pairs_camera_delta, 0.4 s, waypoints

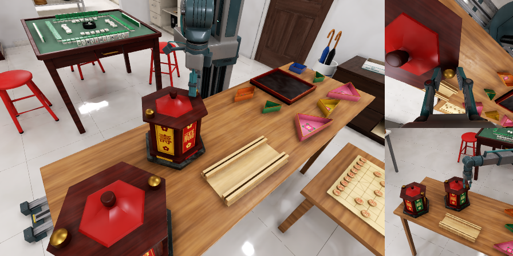R 7 -134 655, -5 72 69, 26 -66 71, 35. Base. Camera 577, 5 -72 -69

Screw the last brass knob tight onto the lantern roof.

rotation rx=+2.9 ry=-44.1 rz=-42.2 | base forward=+0 left=+0 turn_left=+0.0
